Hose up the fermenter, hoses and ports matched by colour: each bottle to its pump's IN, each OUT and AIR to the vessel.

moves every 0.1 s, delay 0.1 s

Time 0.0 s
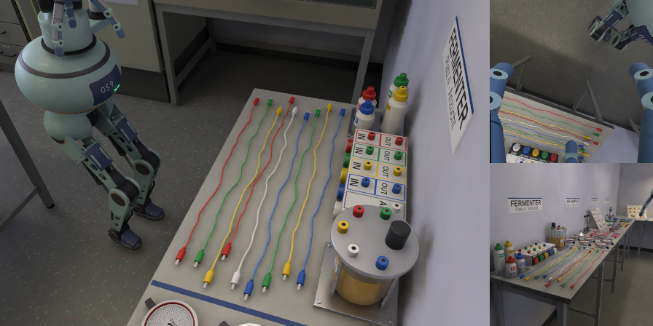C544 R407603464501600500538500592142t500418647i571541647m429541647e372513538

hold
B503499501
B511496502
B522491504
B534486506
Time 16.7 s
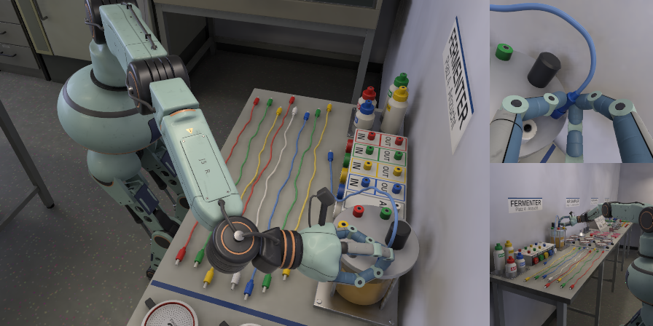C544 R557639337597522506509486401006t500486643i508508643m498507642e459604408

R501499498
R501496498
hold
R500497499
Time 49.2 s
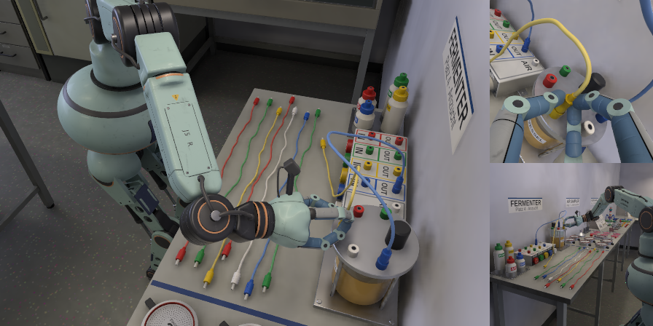C544 R545639355593529522526491404006t500484646i507506642m496506643e457580411

hold
R501515498
hold
hold
R501509498
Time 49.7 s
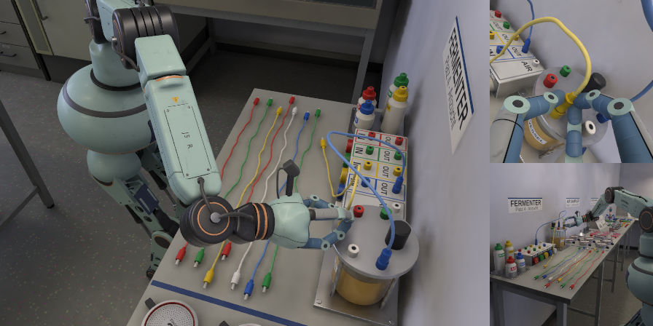C544 R545639355593528523526491404006t500484646i508506642m498506642e457581411

R501503498
R501500498
R501497498
R500497498
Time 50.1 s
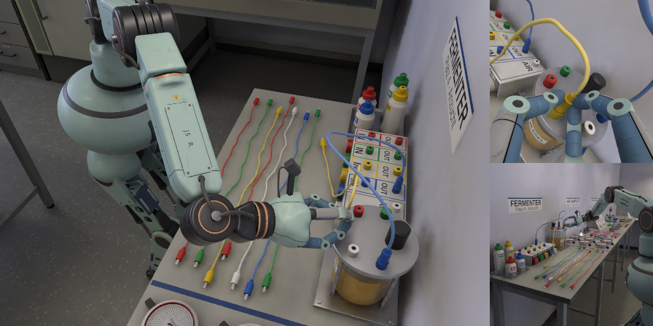C544 R545639355593530523526492404005t500484646i507505642m497506643e457580411

R500497498
hold
hold
R500500500500500500500
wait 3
Rt500532478i471482473m528480470
Rt500521488i483489487m516487485
Rt500503497i503500500m495499499
Rt500494501i514506505m484505504
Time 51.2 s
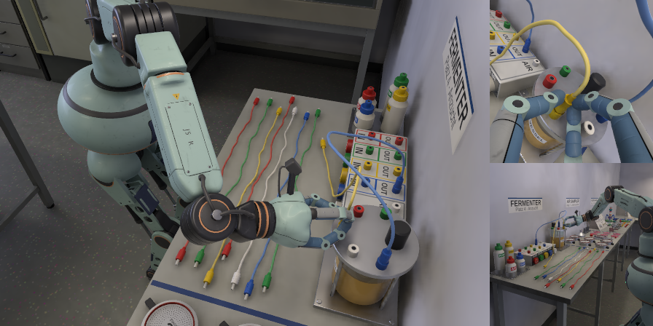C544 R545638355593530523526492404006t500483646i506505642m496506643e457579411

Rt500493501i516507505m483506504
Rt500493501i516507505m483506505
Rt500497500i506503501m493503501
Ri500501500m499501500
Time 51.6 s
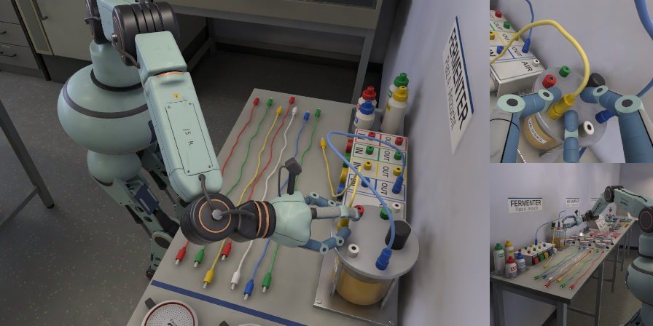C544 R545638355593530523526492404031t500476647i520511647m480511646e457579411

Rt500501500i498499500
Ri498499500
R497499499m501499500
R491494497
R484489495500501500500
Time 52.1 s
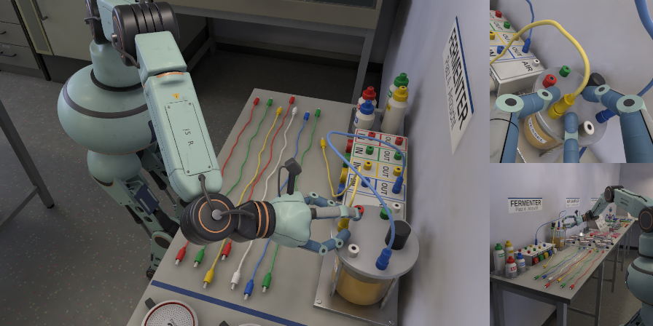C544 R545638355593530523526492404032t500476647i521512647m479512647e457579411

R478487494501503500500
R477488496503505500500
R480491500506510501500
R485493504508514502500
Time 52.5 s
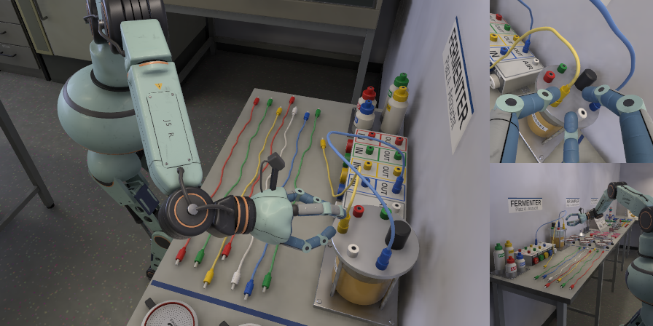C544 R536633353594530519522494403031t500476647i520512647m479512647e452573412

R489495509509515503500
R491497513509516503500
R494499517509516503500
R497500520509515504500
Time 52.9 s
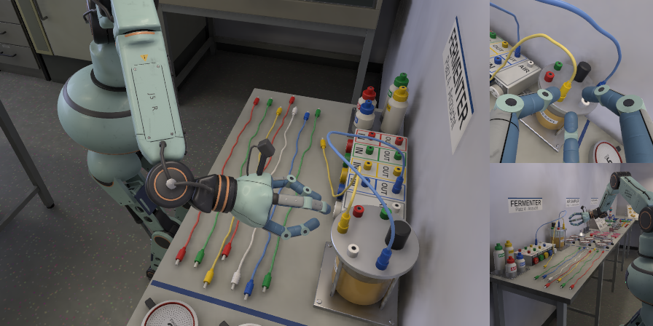C544 R531631355595531502500507400031t500476647i520512647m479512647e450558419

R499501523508515506500
R500502527508515506500
R503503531508516507500
R505505534507515508500
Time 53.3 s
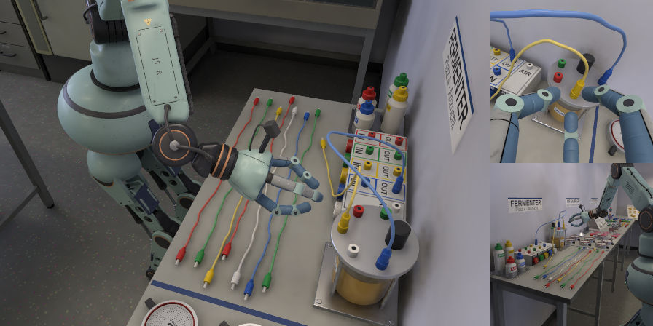C544 R529632365591538485476519405031t500476647i520512647m479512647e452545430

R507505538508514508500
R510506542508514509500
R512507546508513510500
R513509550509512511500
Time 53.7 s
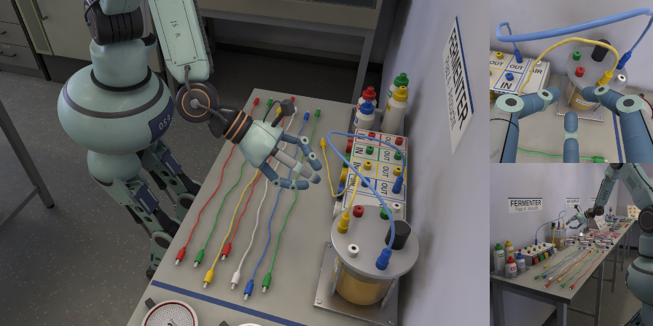C544 R532635381581551471453525415031t500476647i520512647m479511647e455535445

R514509550509511511500
R515509549510511510500
R516510549511510510500
R516511548511509510500
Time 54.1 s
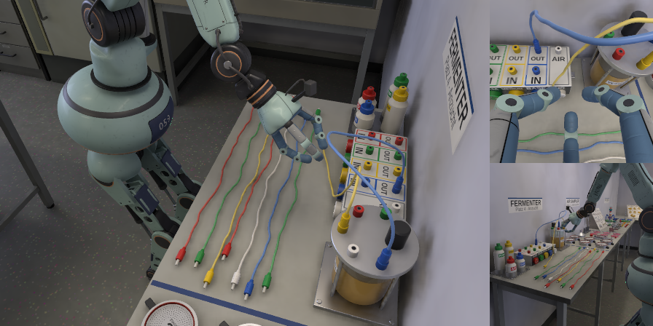C544 R537639402566567466435528429031t500476647i520512647m479511647e458529460

R516511548512508509500
R515512547513509509500
R514513543513509509500
R514514543514508509500
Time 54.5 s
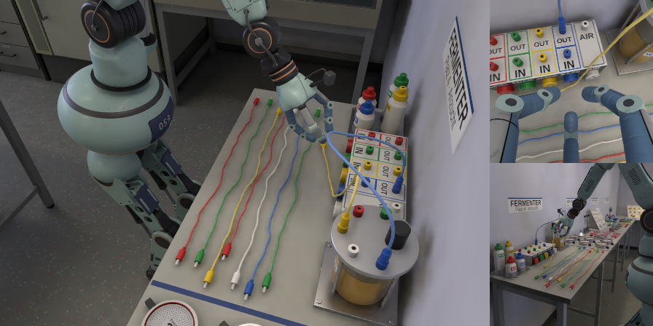C544 R544644423552581471423530444031t500476647i520512647m479511647e462528469

R513514540515507509500
R512514538515507508500
R511514534515507508500
R510514530515508508500
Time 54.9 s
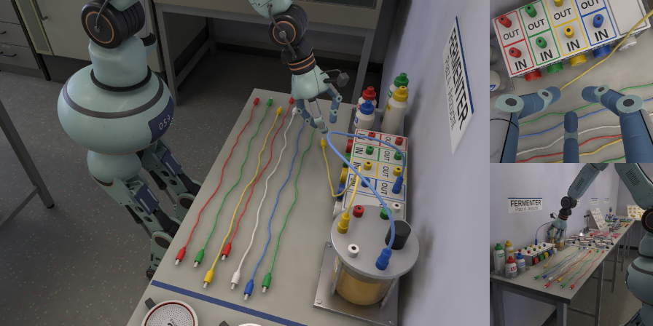C544 R549650441538591485413529460031t500476647i520512647m479511647e469531472

R509515527515508508500
R507517524515507508500
R506518521516507507500
R506519518515507507500
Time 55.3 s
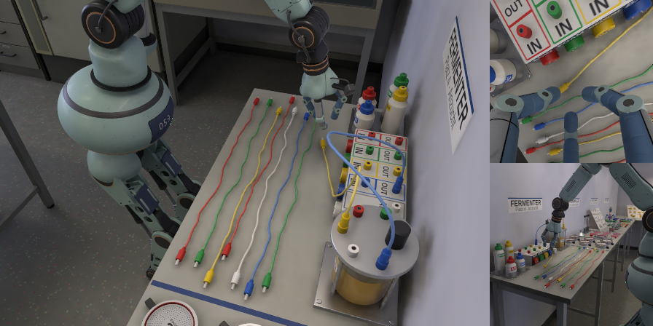C544 R552657454525597502406525476031t500476647i520512647m479511647e476537472

R505520514515507507500
R503520511514507507500
R501520506512507506500
R501519503509505504500
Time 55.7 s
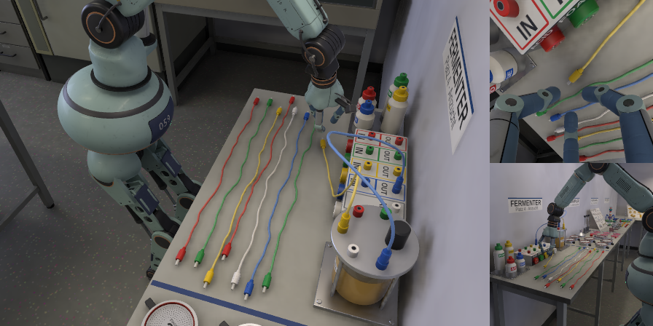C544 R554665461516596522402518492031t500476647i520512647m479511647e484546468

R500517501
R500513500501501500500
R500507500
hold
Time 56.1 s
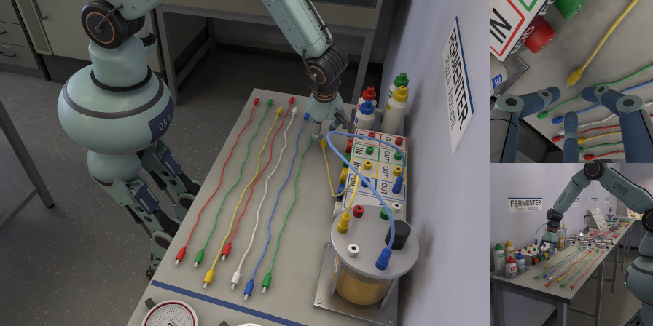C544 R554673462513595529401515497031t500476647i520512647m479511647e488552465

hold
R500506500
R500512500
R501518500500499501500
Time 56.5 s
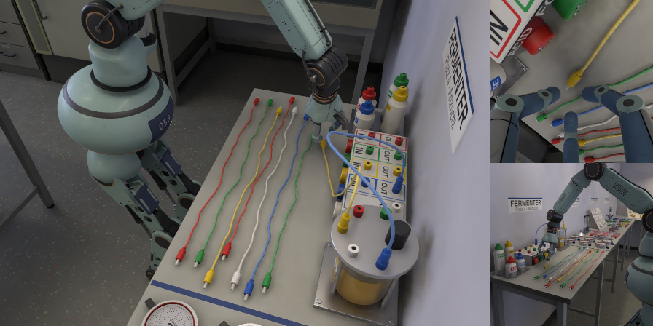C544 R554674462514595528401515498031t500476647i520512647m479511647e489553465

R501519500
R501517500500499500500
R500513500
R500507500
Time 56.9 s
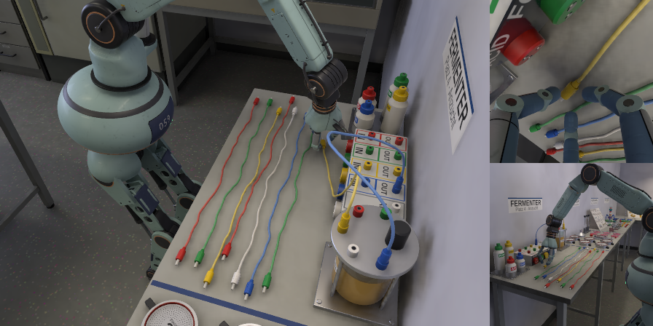C544 R555682462513595529401514496031t500476647i520512647m479511647e492558464

hold
hold
R500500500
R500501500t500505500i495497500m504498500
R500507500
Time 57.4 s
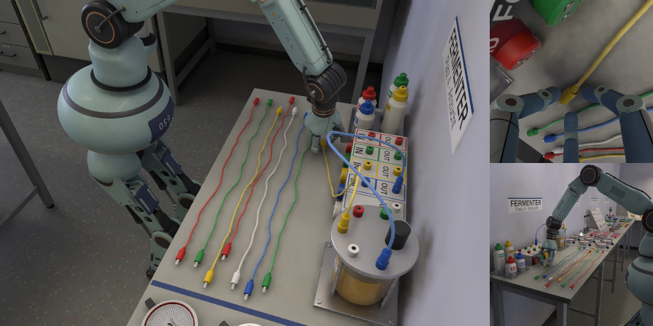C544 R555683462513595529401515496031t500476647i520512647m479511647e493559464

R500514500t500506500i495497500m505498500
R500515500t500506500i495497500m505498500
R499515501t500501500i499499502m504498500
R499513502i507503504m504497500
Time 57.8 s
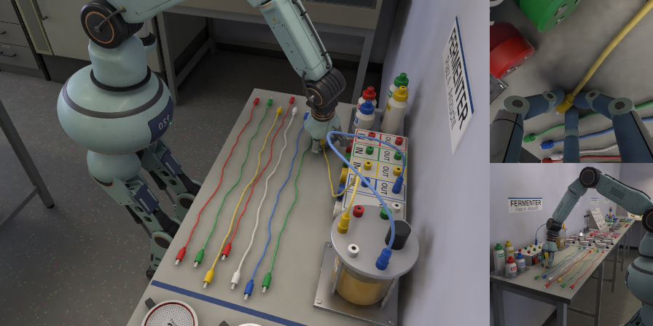C544 R555686462514595528401515496015t500482647i508506643m485509647e494562463

Rm505497500
hold
hold
Rm505498500
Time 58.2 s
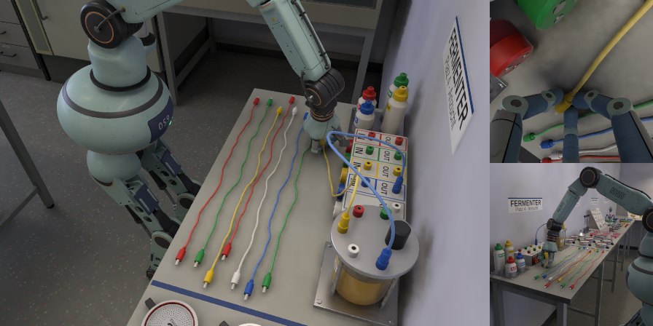C544 R555686462514595529401515496014t500480647i508504643m486507647e494562463

hold
hold
Rt500507498i499500501m507497497
Rt500513494i493497496m514493492
Rt500517492i487493493m519490488
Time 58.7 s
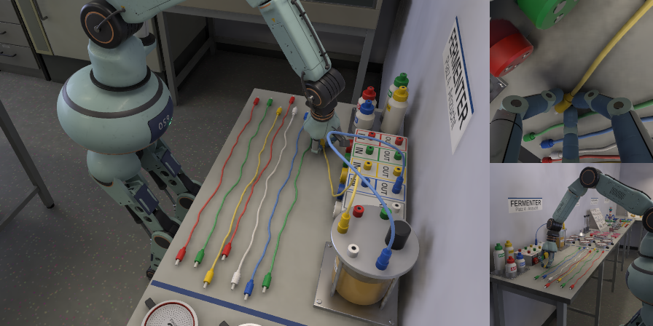C544 R555686462514595529401515496012t500481647i508505643m487506646e494562463

hold
Rm515491491
hold
hold
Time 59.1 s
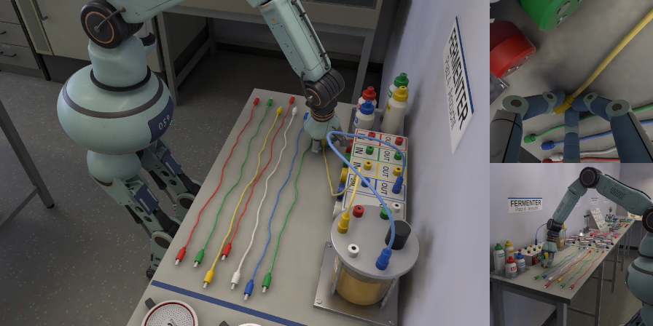C544 R555687462515595529401517496008t500482646i505505642m491506644e494562463

R498503500t500523488i482487486m523486483
R498494500t500529482i475483477m530482474
R500479500t500530481i475483476m529482473
R500467500499499500500t500527483i477484479m527483476
R500465499494496496500t500522488i483487486m521486484
